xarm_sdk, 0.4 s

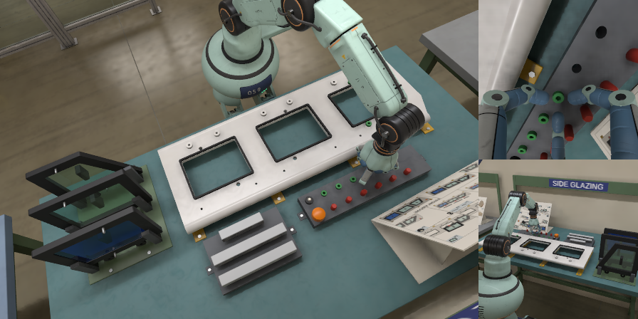R 595 102 36, -1 0 -100, 100 -3 -1, 29, tips 0 -22 133, 20 11 133, -20 11 132. Base. Camera 809 -329 866, -46 11 -88, 43 90 -11
arm.set_servo_cartesian([595.0, 102.2, 36.1, -179.6, -0.1, 88.6])
arm.set_gripper_position(173)
arm.move_thumb(0.0, -22.1, 132.5)
arm.move_index(19.6, 11.5, 132.6)
arm.move_middle(-19.7, 11.2, 132.5)
base.move(0.0, 0.0, 0.0)

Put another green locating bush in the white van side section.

arm.set_servo_cartesian([594.7, 102.2, 20.5, -179.9, 0.0, 88.5])
arm.set_gripper_position(174)
arm.move_thumb(0.0, -22.2, 132.5)
arm.move_index(20.4, 11.6, 132.5)
arm.move_middle(-19.8, 11.2, 132.4)
